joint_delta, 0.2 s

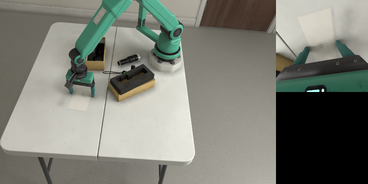R joints 10 38 100 42 -49, 474 -83 15, 0 0 -100, 63 -77 0, 91. Camera 860 618 920, -49 -45 -75, -73 68 7

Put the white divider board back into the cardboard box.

R500503500496500500
